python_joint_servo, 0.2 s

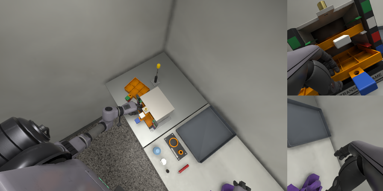R joints -36 30 126 -6 -59 14, 299 -425 260, -4 -39 -92, 100 6 -7, 96, tips 15 -12 123, 26 105 124, 5 106 125, -16 106 122, -40 102 103. L joints -18 9 66 -64 32 68, 358 207 88, 31 -34 -89, -86 29 -41, 20, tips 15 -29 124, 22 -65 125, 5 -64 125, -11 -40 66, -27 -38 59. Torso joints 707. Base. Head 39 69. Camera 203 35 994, 28 23 -93, 63 -78 0
right.servo_j([-0.623, 0.520, 2.191, -0.105, -1.033, 0.243])
right.gripper.move(0.096)
right.move_thumb(0.015, -0.012, 0.123)
right.move_index(0.026, 0.105, 0.124)
right.move_middle(0.005, 0.106, 0.125)
right.move_ring(-0.016, 0.106, 0.122)
right.move_little(-0.040, 0.102, 0.103)
left.servo_j([-0.311, 0.150, 1.151, -1.115, 0.557, 1.180])
left.gripper.move(0.020)
left.move_thumb(0.015, -0.029, 0.124)
left.move_index(0.022, -0.065, 0.125)
left.move_middle(0.005, -0.064, 0.125)
left.move_ring(-0.011, -0.040, 0.066)
left.move_little(-0.027, -0.038, 0.059)
torso.move(0.707)
base.move(0.000, 0.000, 0.000)
head.move(0.683, 1.200)

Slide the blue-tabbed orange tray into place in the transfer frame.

right.servo_j([-0.625, 0.522, 2.191, -0.105, -1.033, 0.245])
left.servo_j([-0.382, 0.151, 1.245, -1.085, 0.521, 1.146])
left.gripper.move(0.021)
left.move_index(0.023, -0.065, 0.125)
left.move_middle(0.005, -0.065, 0.125)
left.move_ring(-0.012, -0.040, 0.066)
left.move_little(-0.027, -0.037, 0.059)
head.move(0.680, 1.200)
